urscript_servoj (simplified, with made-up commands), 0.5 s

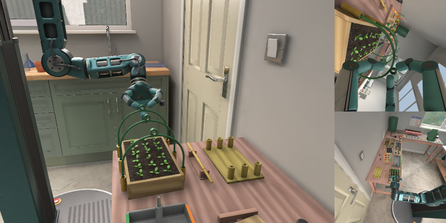R joints 3 -8 101 -42 -93 91, 312 -232 146, -11 -98 -15, -6 -14 99, 28, tips 0 -22 137, 19 11 137, -20 11 137. Torso joints 688. Camera 184 -836 374, 29 89 -35, 95 -31 0
servoj([0.0592, -0.1327, 1.7703, -0.7252, -1.6276, 1.5950])
rq_move(207)
set_thumb([0.000, -0.022, 0.137])
set_index([0.019, 0.011, 0.137])
set_middle([-0.020, 0.011, 0.137])
set_torso([0.688])

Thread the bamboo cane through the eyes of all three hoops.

servoj([0.1298, 0.0404, 1.6853, -0.5070, -1.6302, 1.7925])
rq_move(208)
set_middle([-0.019, 0.011, 0.136])
